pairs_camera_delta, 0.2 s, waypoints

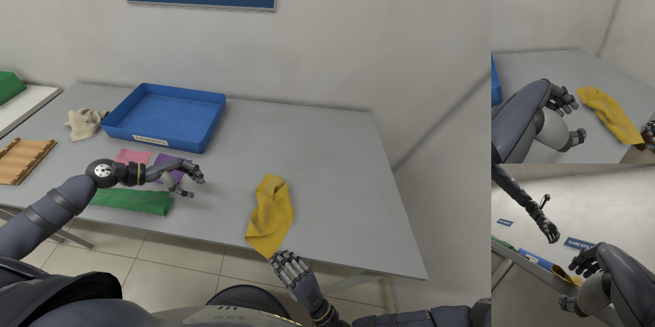R 89 301 580, -60 -33 73, -24 -80 -55, 45, tips 15 17 124, 21 77 125, 4 77 126, -13 78 122, -27 79 110. L -146 67 574, 71 64 31, -50 76 -43, 34, tips 15 -22 124, 21 -71 125, 4 -71 125, -13 -71 122, -28 -74 109. Base. Head 10 52. Camera 643, 0 -61 -79

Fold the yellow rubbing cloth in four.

R: position x=-15 y=-19 z=+9 rotation rx=-0.1 ry=+0.0 rz=+0.0 grip=-7 thumb thumb_x=+0 thumb_y=+4 thumb_z=+0 index index_x=+0 index_y=-3 index_z=+0 middle middle_x=+0 middle_y=-2 middle_z=+0 ring ring_x=+0 ring_y=-4 ring_z=+0 little little_x=+0 little_y=-2 little_z=+0 | L: position x=+0 y=+0 z=+0 grip=-1 thumb thumb_x=+0 thumb_y=+0 thumb_z=+0 index index_x=+0 index_y=+1 index_z=+0 middle middle_x=+0 middle_y=+0 middle_z=+0 ring ring_x=+0 ring_y=+1 ring_z=+0 little little_x=+0 little_y=+0 little_z=+0 | base forward=+0 left=+0 turn_left=-0.1 | head pan=+0.1 tilt=+0.0
